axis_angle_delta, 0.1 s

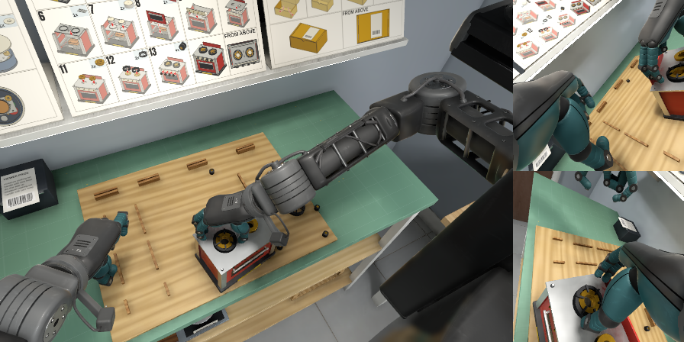R 391 58 157, 3 0 -100, 65 76 1, 65, tips 15 7 125, 23 87 126, 7 87 126, -10 40 66. L 436 248 212, 20 -17 -96, -74 62 -26, 32, tips 15 -14 108, 15 -79 109, 6 -43 74, -10 -40 66. Base. Camera 113 222 798, 48 -39 -79, -55 -83 9

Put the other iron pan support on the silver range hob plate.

right position: 0.4 -2.6 1.9; rotation: 0.00 0.00 -1.00 1.0; gripper: 6.9; thumb: 0.0 -0.2 0.0; index: 0.0 0.2 0.0; middle: 0.0 0.2 0.0; ring: 0.0 0.0 -0.1
left position: 0.0 0.0 0.0; gripper: 3.3; thumb: 0.0 0.0 0.0; index: 0.0 0.0 0.0; middle: 0.0 0.0 -0.1; ring: 0.0 0.0 0.0
base: 0.0 0.0 0.0
